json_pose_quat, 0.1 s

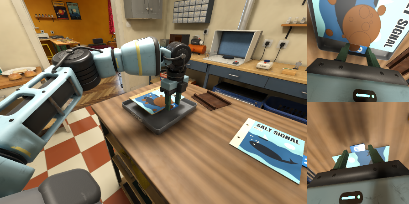R 683 -163 41, 1 0 -100, -99 15 -1, 60. L 616 279 63, 1 0 -100, 99 -16 0, 49. Base. Head 40 32. Camera 223 58 353, 65 54 -53, 64 -77 0
{"right": {"position": [0.683, -0.163, 0.041], "rotation": [0.005, -0.651, 0.759, -0.004], "gripper": 0.060}, "left": {"position": [0.616, 0.279, 0.063], "rotation": [0.000, 0.761, 0.649, 0.003], "gripper": 0.049}, "base": [0.000, 0.000, 0.000], "head": [0.698, 0.558]}

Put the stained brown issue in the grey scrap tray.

{"left": {"position": [0.616, 0.279, 0.060], "rotation": [-0.001, 0.761, 0.649, 0.005], "gripper": 0.040}}
